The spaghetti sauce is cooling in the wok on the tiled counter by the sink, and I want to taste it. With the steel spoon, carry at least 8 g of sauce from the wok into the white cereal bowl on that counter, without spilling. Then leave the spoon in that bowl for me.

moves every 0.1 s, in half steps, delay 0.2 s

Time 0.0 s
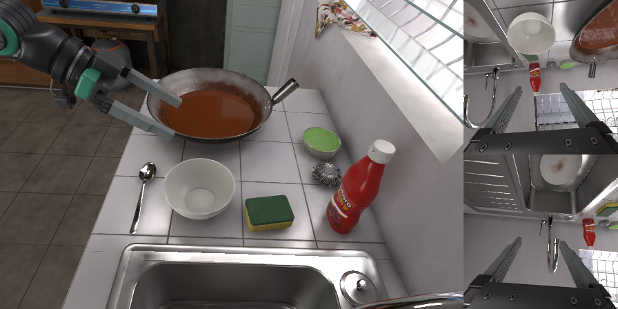C545 R483567242584554501499500600080e372547241 L482573342584554501499500600080e370547341

hold
B502503500
B506509501
B512519502
B518528503
B524537504
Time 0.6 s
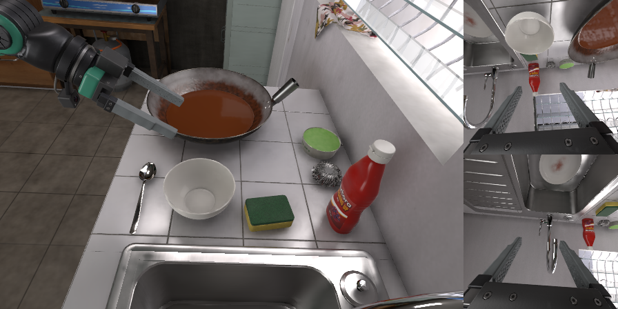C545 R485567244584554501499500600080e373547242 L483573344584554501499500600080e371547342

B529544504
B533550505
B535554505
B536557506
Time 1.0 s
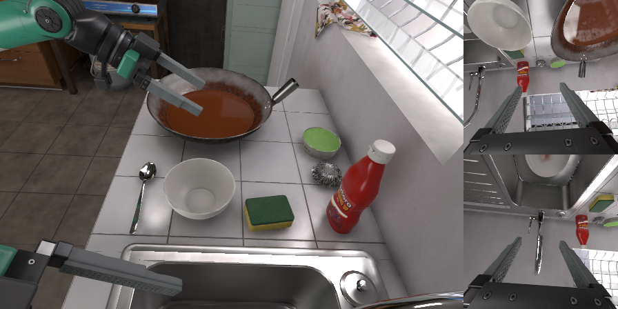C545 R497567265584554502498500600080e386547263 L495573365584554502497500600080e383547363

B537558506
B537557506
B535554505
B532550505
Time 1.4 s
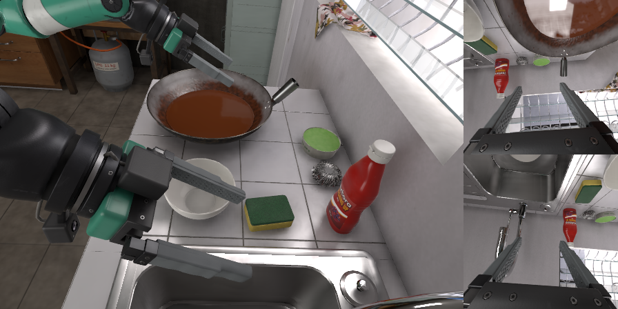C545 R511567289584554503496500600080e398547282 L507573389584554503496500600080e393547381

B529545505
B525538504
B519530503
B513520502
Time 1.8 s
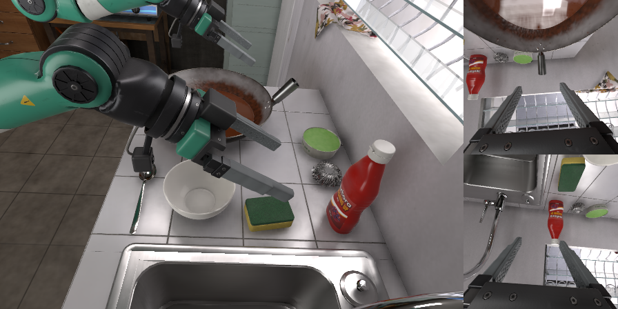C545 R526567315584554505495500600080e414547308 L520573414584554505494500600080e408547408

B507511501
hold
hold
hold
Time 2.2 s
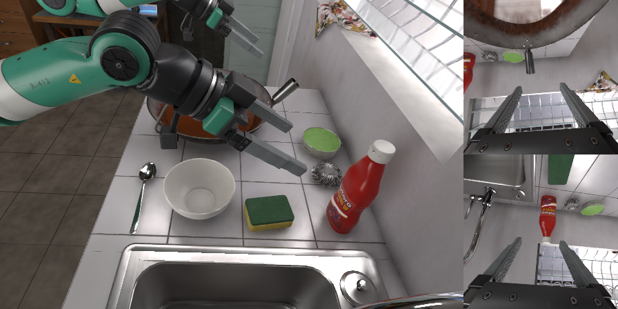C545 R529567321584554505494500600080e418547314 L523573421584554505494500600080e411547414

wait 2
R500500498
R502500492494500498500
R504498480486500496500
R506496464476502492500
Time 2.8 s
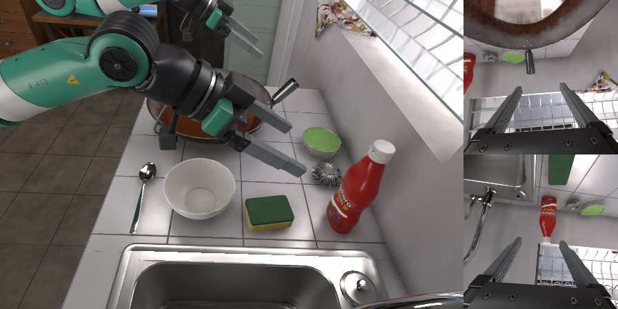C545 R529567320584554505494501600080e418547314 L523573420584554505494500600080e411547414

R509492446464502490500
R509488428450502487500
R509482416436502485500
R507474406422500483500
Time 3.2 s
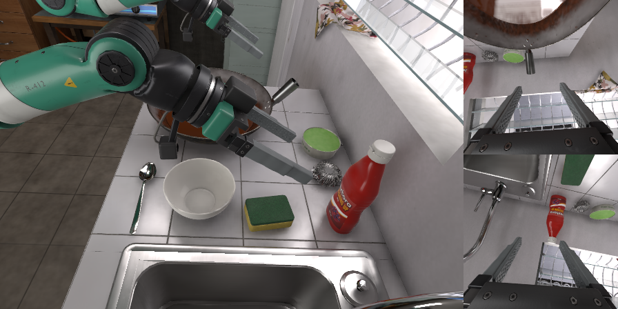C545 R530566313587550495495518598080e417547314 L523573420584554505494500600080e411547414

R505464402408498483500
R501456404394496485500
R497450412382492489500
R495446426370488493500
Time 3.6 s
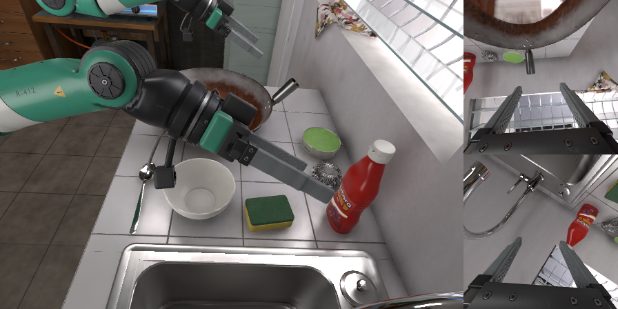C545 R531562300590537479497554584080e415547313 L523573420584554505494500600080e411547414

R495440448362484497500
R500426486362476491500
R508408530366466483500
R511404572370456477500
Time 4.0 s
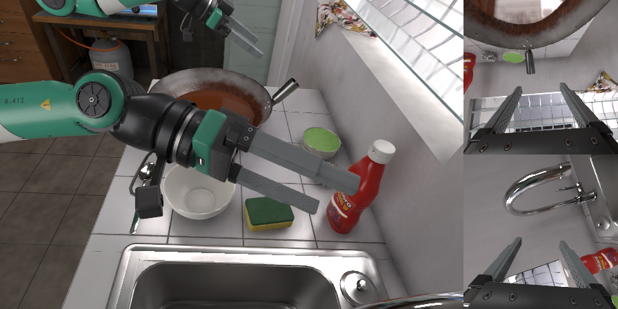C545 R531553289594513467497596529080e412548312 L523573420584554505494500600080e411547414

R503418604372448475500
R491446628372442477500
R475480644372438479500
R458520652374434483500
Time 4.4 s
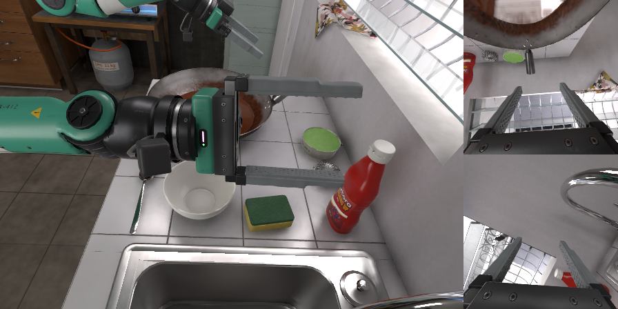C545 R532539299599485491510591459080e410549311 L523573420584554505494500600080e411547414

R442558649378430487500
R425594639382428491500
R407622623390424495500
R391642603398422499500
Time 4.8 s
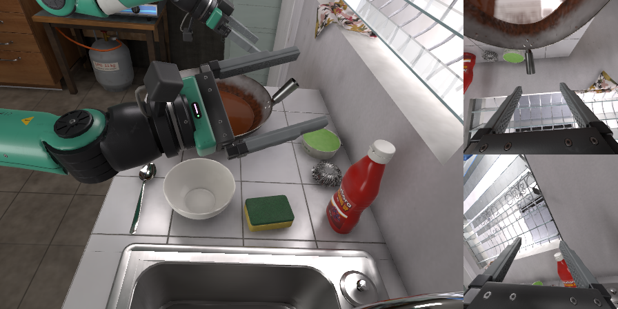C545 R526542322592486537539544419080e409549310 L523573420584554505494500600080e411547414

R375652577408422505500
R363654553416422509500
R356646531428424513500
R352634512438426517500
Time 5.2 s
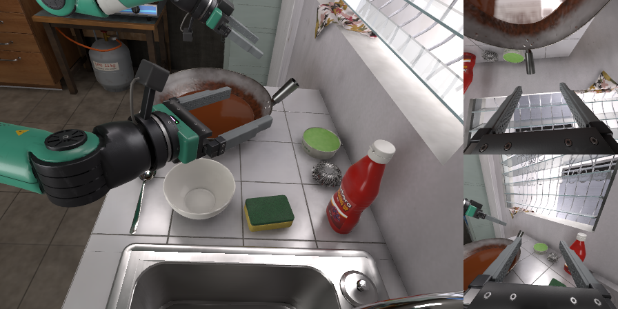C545 R509564338569516571571499430080e408549309 L523573420584554505494500600080e411547414

R352616496448430519500
R358598485458436522500
R366580477466442522500
R380562475474450522500
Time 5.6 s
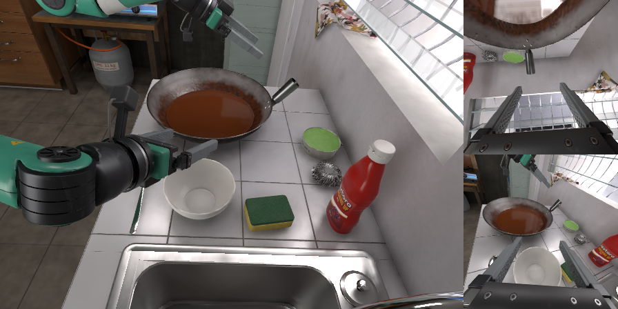C545 R483587340532549581594488470080e407549308 L523573420584554505494500600080e411547414

R396546475480458520500
R416532477484466518500
R436520481490474514500
R458512486494482510500
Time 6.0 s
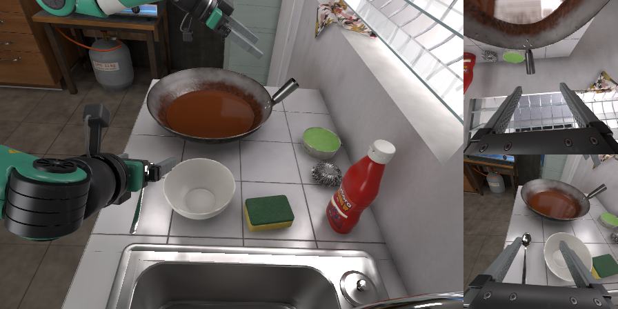C545 R465596336507562578600496495080e406549308 L523573420584554505494500600080e411547414

R476506492496490506500
hold
hold
hold
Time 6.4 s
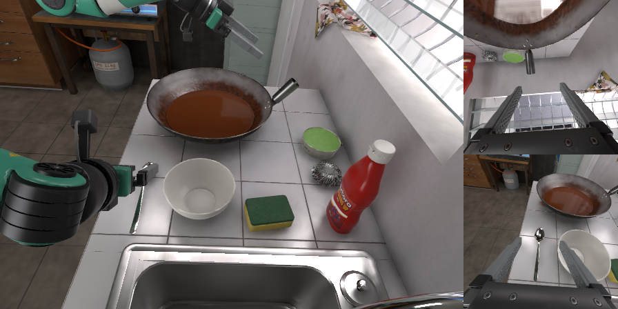C545 R460597334498564577600500502080e406549307 L523573420584554505494500600080e411547414

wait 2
L500498502
L502496506504498498500
L504492510508496496500
L508488514512494492500
L510482518518494490500
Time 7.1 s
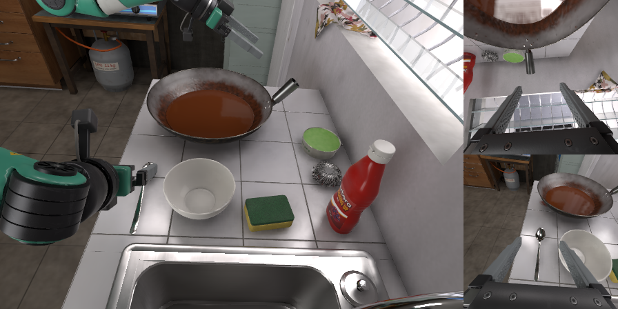C545 R460597334498564576600500503080e406549307 L523573421584554506494499600080e411547414

L512476522522492488500
L514466524528492484500
L516456522532492480500
L518446520536494476500
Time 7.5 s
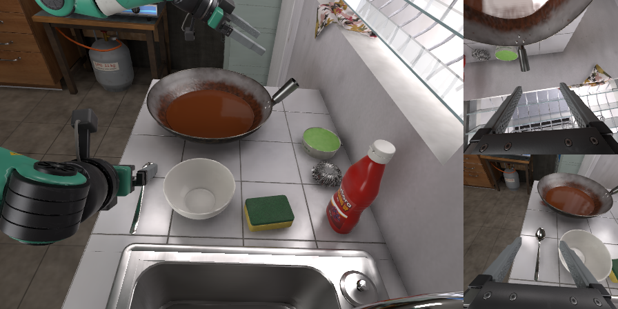C545 R460597334498564576600500503080e406549307 L525570424586548514490490599080e411547413

L520434512540496472500
L520424500544498470500
L520414486548502466500
L518408468550508465500
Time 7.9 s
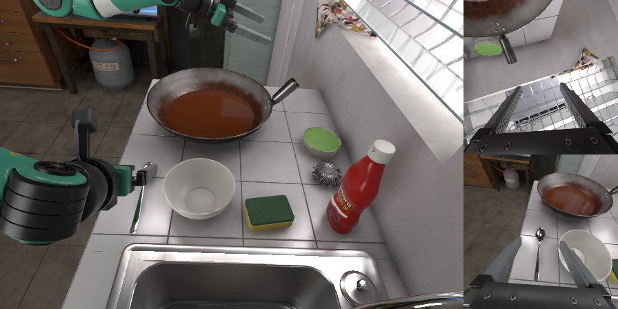C545 R460597334498564576600500503080e406549307 L528561427591533525484472595080e411547412

L515404448554514465500
L511402424556520465500
L507406400560526465500
L501416378562532467500
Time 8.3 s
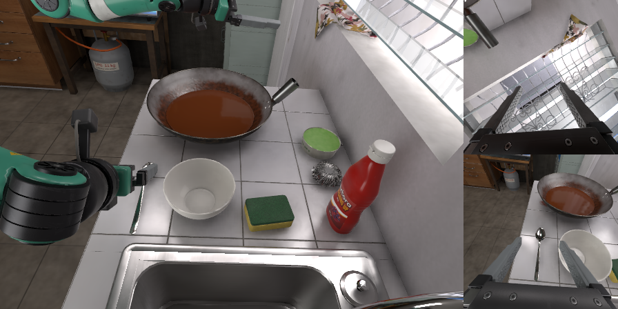C545 R460597334498564576600500503080e406549307 L530549423595512528481453586080e410547410

L495432356564538471500
L488450340566544475500
L480472328568548481500
L472498318570550487500
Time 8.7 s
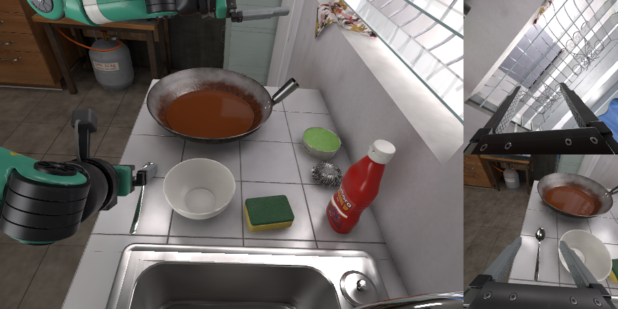C545 R460597334498564576600500503080e406549307 L531534403599485509483427567080e410547408

L468528304572558497500
L464560300570570507500
L460586310568576521500
L452608335564576533500
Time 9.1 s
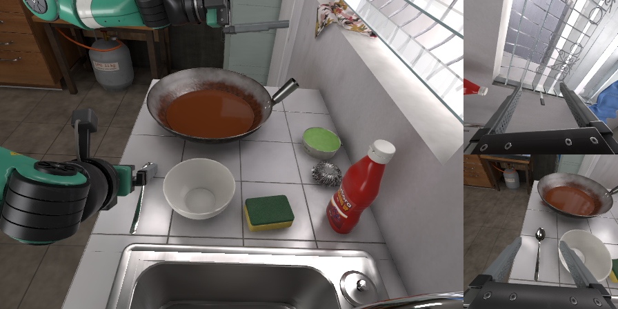C545 R460597334498564576600500503080e406549307 L527534374595482475493408538080e410547406

L441626369562570541500
L431636403560564547500
L423640435560558549500
L416636465557552551500
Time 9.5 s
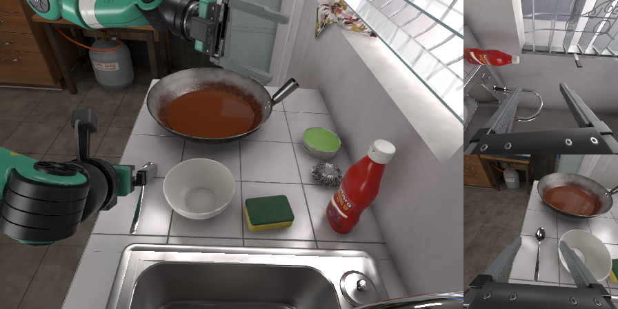C545 R460597334498564576600500503080e406549307 L520550347578511438517401503080e414545404

L414628491557544553500
L412618515555538553500
L414604533553532551500
L418590545550526549500
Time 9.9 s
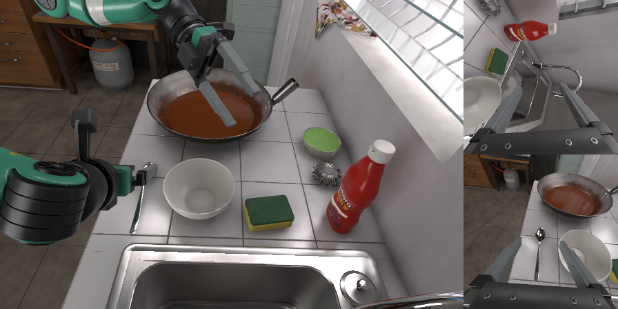C545 R460597334498564576600500503080e406549307 L507571341551550430538414466080e418543403

L421574555546522546500
L427560557542518542500
L435544559538514538500
L441534555534510532500
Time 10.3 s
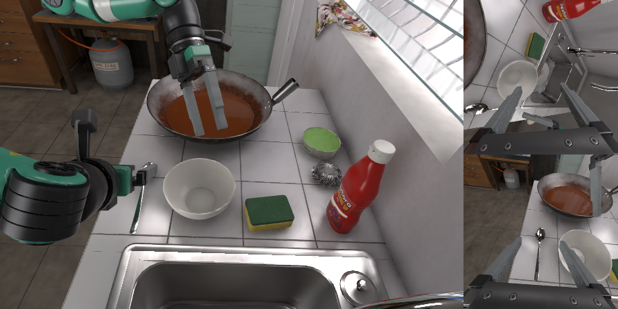C545 R460597334498564577600500503080e406549307 L495584347528575440550435442080e421542402

L451524550530508528500
L460516540524506522500
L470510532518504518500
L480506522512502512500
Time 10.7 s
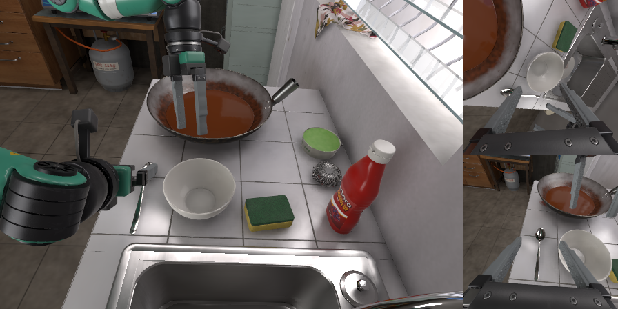C545 R460597334498564577600500503080e406549307 L485591356509588454556458429080e423541402

hold
hold
hold
hold
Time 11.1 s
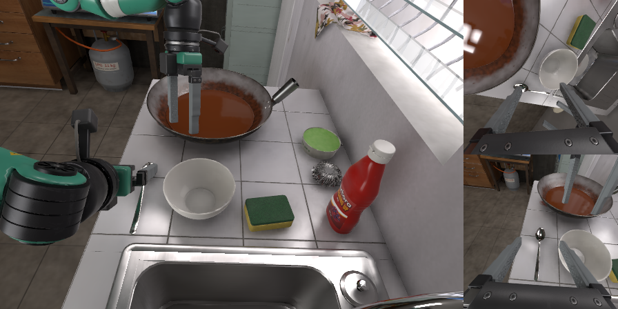C545 R460597334498564577600500503080e406549307 L481592360500592462558468425080e425540401

R500520500500500500485 L498518494502500502485
R500544498500502500471 L498538486502500502471
R500576498 L498566476504502502500
R500596496500502500467 L500584470504502502460
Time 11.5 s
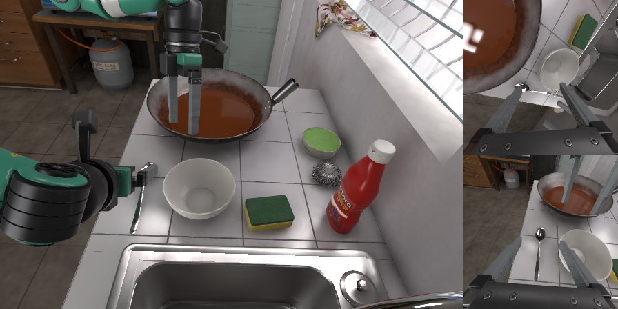C545 R460600334498564577600500503069e407549307 L481594359499593462558470424078e425540401

R500606496500502500500 L498592466502500502473
R500604496 L498590466
R498590496 L498578470
R498574498498502500500 L498562476500500498500
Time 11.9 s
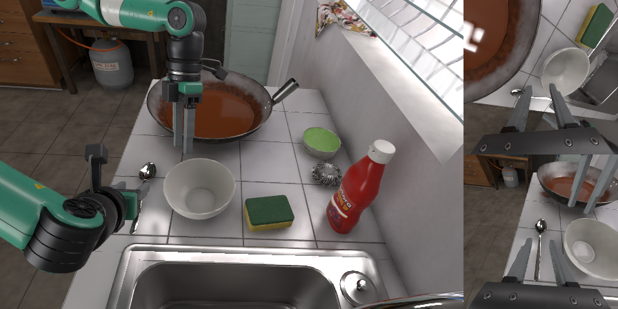C545 R460613334498563577600500502036e410549306 L481606355498593464558471424036e427538398

R498554498 L500544484
R498538500 L498532488
R498524498 L500520492
R500514500 L500514494
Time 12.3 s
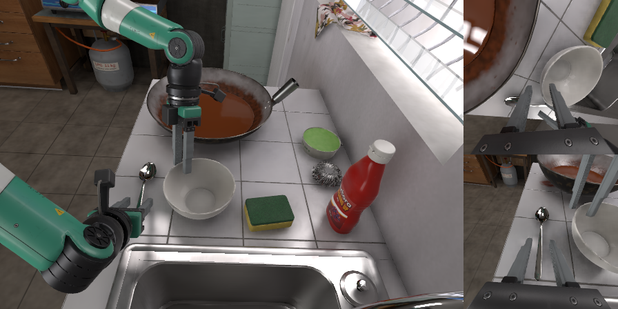C545 R460625334499563577600500501036e418546302 L481616351498593464558471424036e431535395

R500508500
hold
R500504500
hold
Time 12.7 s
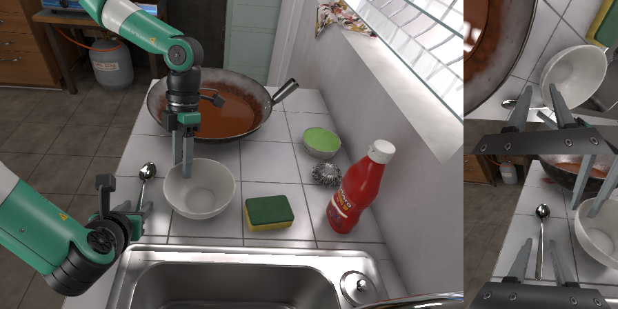C545 R460627334499564577600500501035e421544301 L481618350498593464558471424036e433533394

hold
R500502500498500500495 L502498502500500500494
R500502500498500500465 L502498502500500500464
hold
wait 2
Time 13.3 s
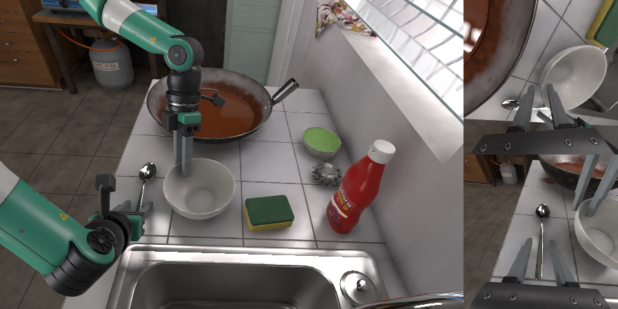C545 R460627334499564577600500501035e421544301 L481618350498593464558471424019e433533394

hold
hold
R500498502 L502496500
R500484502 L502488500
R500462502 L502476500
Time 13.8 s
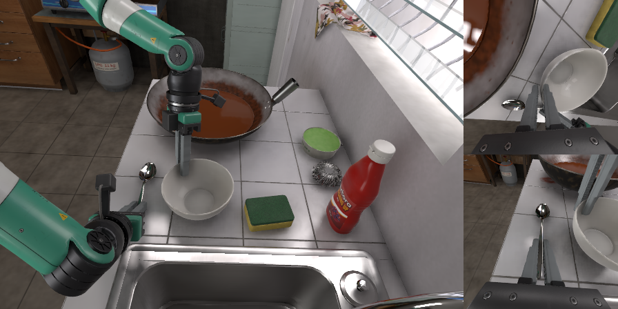C545 R460627333499564577600500501009e421544301 L481618350498593464558472423010e433532394

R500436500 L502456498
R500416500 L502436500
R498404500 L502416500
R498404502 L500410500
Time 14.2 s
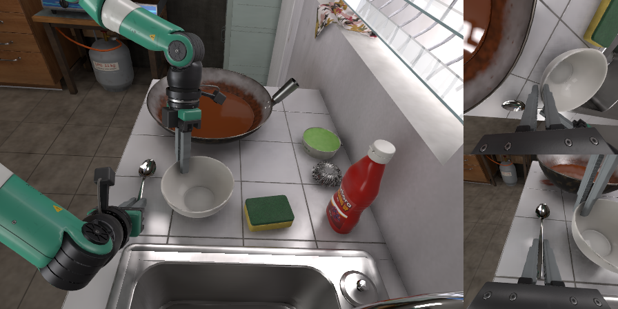C545 R460621333499565576600500501009e413548304 L481614350498593464558472423011e430535395

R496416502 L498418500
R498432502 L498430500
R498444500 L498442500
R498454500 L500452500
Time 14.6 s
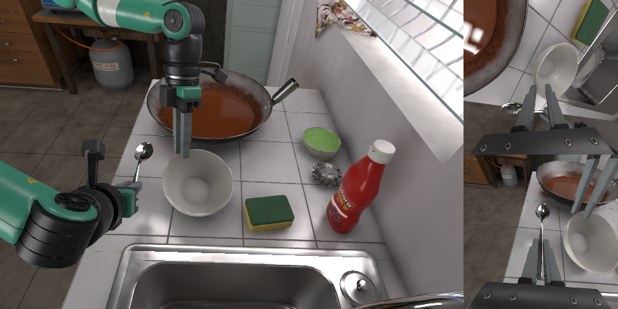C545 R460606333500565576600500501009e407549307 L481600350499593464558471424019e427537396

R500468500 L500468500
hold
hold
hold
